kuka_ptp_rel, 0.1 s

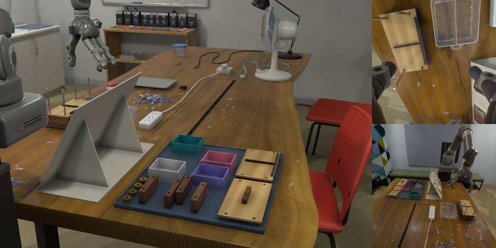R joints -27 35 -25 88 -3 71 81, 654 92 247, 0 0 -100, -23 -97 0, 119, tips 0 -74 176, 30 120 161, 0 68 178, -30 125 157. Torso joints 752. Base. Camera -765 -788 609, 89 30 -35, 32 -95 0

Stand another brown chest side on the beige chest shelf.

PTP_REL {A1 0.69, A2 -1.86, A3 -1.24, A4 1.76, A5 -0.29, A6 0.35, A7 0.66}
GRIP(107.9)
SET_thumb({thumb_x 0.0, thumb_y 2.2, thumb_z -0.2})
SET_middle({middle_x 0.0, middle_y 1.2, middle_z -0.1})
